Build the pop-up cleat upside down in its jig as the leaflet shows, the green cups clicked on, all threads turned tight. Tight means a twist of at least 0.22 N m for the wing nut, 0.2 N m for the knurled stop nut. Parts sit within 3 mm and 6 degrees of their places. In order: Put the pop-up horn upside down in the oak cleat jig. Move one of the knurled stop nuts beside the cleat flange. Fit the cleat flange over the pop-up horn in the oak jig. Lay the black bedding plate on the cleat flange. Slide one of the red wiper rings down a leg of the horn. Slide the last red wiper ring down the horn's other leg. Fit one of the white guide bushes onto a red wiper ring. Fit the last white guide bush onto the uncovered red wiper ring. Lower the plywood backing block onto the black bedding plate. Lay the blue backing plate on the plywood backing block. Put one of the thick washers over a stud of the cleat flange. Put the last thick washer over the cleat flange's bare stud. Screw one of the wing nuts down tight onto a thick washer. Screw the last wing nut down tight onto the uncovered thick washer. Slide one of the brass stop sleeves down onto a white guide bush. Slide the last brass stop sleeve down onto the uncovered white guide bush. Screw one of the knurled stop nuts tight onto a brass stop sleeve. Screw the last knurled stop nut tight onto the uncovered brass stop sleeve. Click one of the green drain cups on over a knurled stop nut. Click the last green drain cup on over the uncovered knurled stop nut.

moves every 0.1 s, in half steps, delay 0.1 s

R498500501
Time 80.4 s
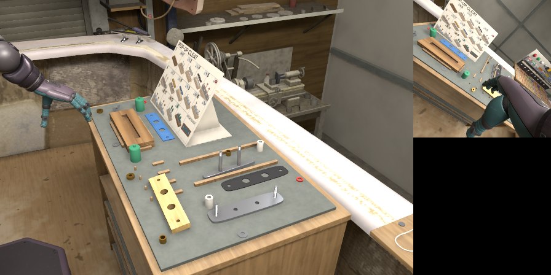C531 R400634497500600500590500543096t515488623i521606624m504606625r487607622l472604602e312529508

B501497500
B504489499
B508477499
B511466498
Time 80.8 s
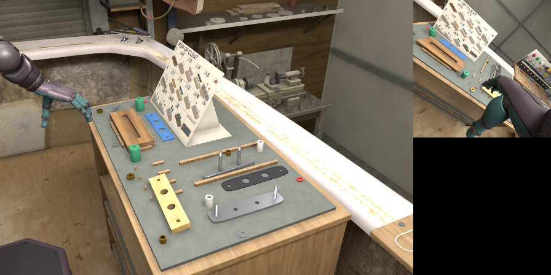C531 R401634496500600500590500543096t515488623i521606624m504606625r487607622l472604602e313529506

B515456498
B518448497
B520441497
R502500499 B521437497
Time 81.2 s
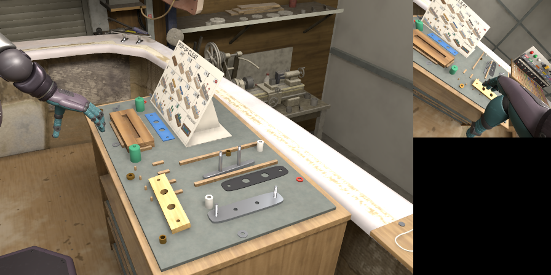C531 R413634483500600500590500543096t515488623i521606624m504606625r487607622l472604602e325529493

B521435497
B521435497
B521438497
B520442497
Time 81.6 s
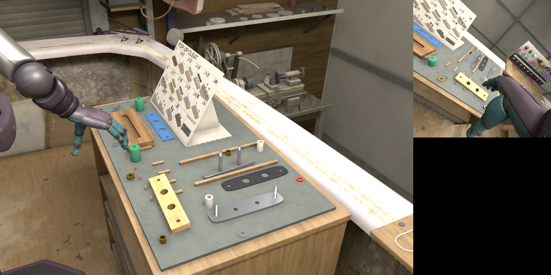C531 R432634461500600500591500542096t515488623i521606624m504606625r487607622l472604602e344529473

B517449497
B514456497
B511466498
B508477499
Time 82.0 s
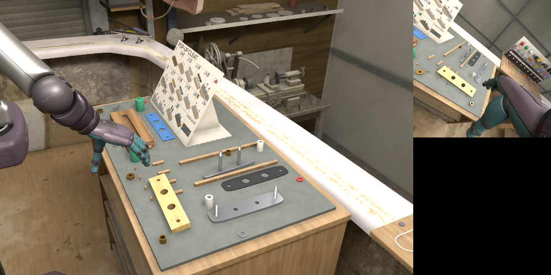C531 R449634441500600500591500541096t515488623i521606624m504606625r487607622l472604602e360529456

B504489500
hold
hold
hold
